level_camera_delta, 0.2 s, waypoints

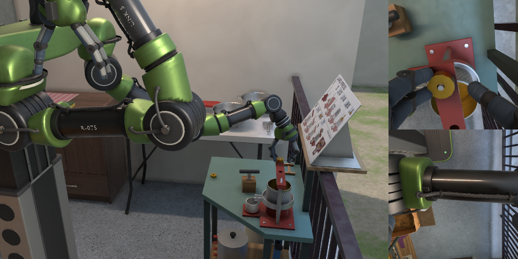R -251 192 749, 0 100 0, 98 0 -20, 126, tips 0 -75 146, 12 74 147, -12 74 147. L 358 738 1383, -1 100 -1, 91 0 -42, 37, tips 0 24 145, 12 -31 148, -12 -29 147. Base. Camera 1762, 0 40 92, 100 1 0

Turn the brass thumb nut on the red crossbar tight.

R503500502500500500500 L489500531500500499494t500501500i500509498m500505499 B500500500
